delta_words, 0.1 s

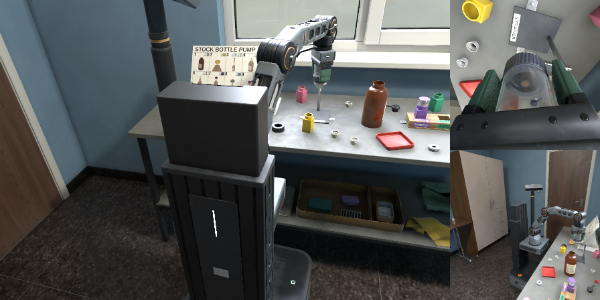R 347 483 1266, 1 100 0, -14 1 99, 70. Base. Camera 682, -4 54 84, 100 7 0

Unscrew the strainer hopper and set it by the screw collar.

R right 0 cw 29 B500500500
